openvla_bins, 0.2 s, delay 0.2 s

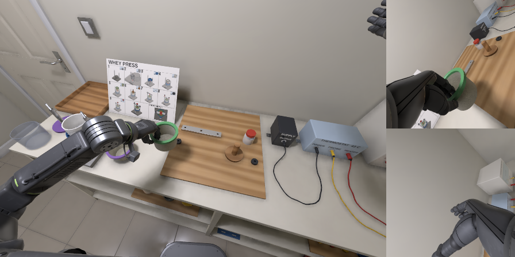R 335 -246 281, -24 -73 64, 92 4 40, 81, tips 13 -10 103, 18 89 104, 3 90 105, -11 90 102, -24 88 86. L -141 40 546, 3 50 87, -60 70 -39, 7, tips 12 -30 104, 20 -48 106, 5 -50 105, -9 -34 48, -18 -34 43. Base. Camera 1494, 0 -66 -75

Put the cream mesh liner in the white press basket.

128 128 128 128 128 128 255 128 128 128 128 128 128 128 128 128 128 128 128 128 128 128 95 113 121 127 117 117 0 128 128 128 128 128 128 128 128 128 128 128 128 128 128 128 128 128 128
